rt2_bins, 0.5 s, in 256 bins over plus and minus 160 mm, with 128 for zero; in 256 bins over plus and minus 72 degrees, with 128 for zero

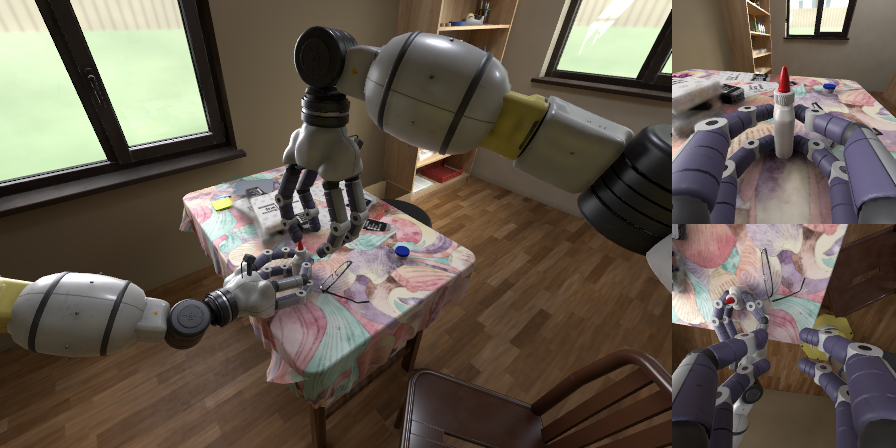R 672 129 266, -9 6 -99, -53 -85 0, 51, tips 29 -38 234, 29 38 234, -29 38 234, -29 -38 234. L 795 216 45, 83 -52 -21, -53 -85 0, 25, tips 29 25 233, 29 -26 233, -29 -25 233, -29 25 233. Camera 159 13 660, 81 12 -57, 15 -99 0

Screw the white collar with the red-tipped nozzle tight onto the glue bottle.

0 128 128 128 128 128 128 191 128 128 128 128 128 128 128 128 128 128 128 128 128 128 128 128 128 128 198 128 156 135 127 90 141 127 92 140 127 162 138
